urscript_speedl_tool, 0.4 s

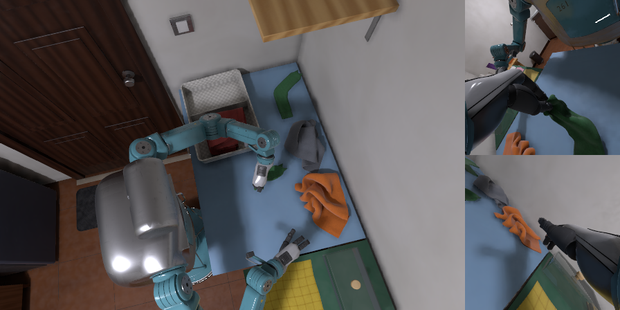R 150 1140 65, 31 93 21, 77 -38 51, 0, tips 64 96 80, 23 81 105, 5 85 111. L 29 1111 309, 4 100 -8, 24 7 97, 0, tips 17 -38 125, 19 -53 126, 7 -49 126. Base. Camera 2044, -7 93 37, 100 7 0

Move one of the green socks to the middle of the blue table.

speedl(in_tool([0.000, 0.000, 0.000, 0.00, 0.00, 0.00]), a=5) # right
rq_move(255) # right
set_thumb([0.000, 0.000, 0.000]) # right
set_index([0.000, 0.000, 0.000]) # right
set_middle([0.000, 0.000, 0.000]) # right
speedl(in_tool([0.011, -0.082, 0.072, -0.02, 0.04, -0.03]), a=5) # left
rq_move(255) # left
set_thumb([0.000, 0.000, 0.000]) # left
set_index([0.000, 0.000, 0.000]) # left
set_middle([0.000, 0.000, 0.000]) # left
set_base([0.000, 0.000, 0.000])
